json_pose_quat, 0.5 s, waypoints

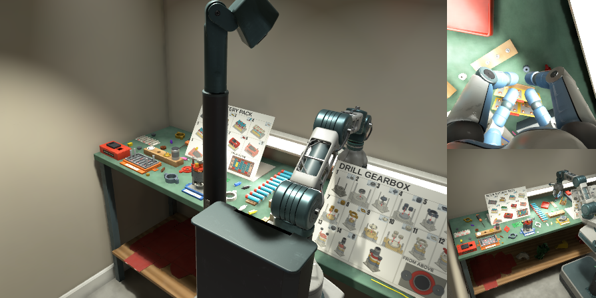R 688 91 81, 0 0 -100, 24 -97 0, 22, tips 0 -20 157, 21 0 158, 0 21 158, -21 0 158. Base. Camera -603 -274 791, 72 55 -41, 61 -79 1
{"arm": {"position": [0.688, 0.091, 0.081], "rotation": [0.002, -0.993, -0.119, 0.000], "gripper": 0.022, "thumb": [0.000, -0.020, 0.157], "index": [0.021, 0.000, 0.158], "middle": [0.000, 0.021, 0.158], "ring": [-0.021, 0.000, 0.158]}, "base": [0.000, 0.000, 0.000]}

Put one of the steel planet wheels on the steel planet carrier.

{"arm": {"position": [0.701, 0.090, 0.017], "thumb": [0.000, -0.020, 0.158]}}
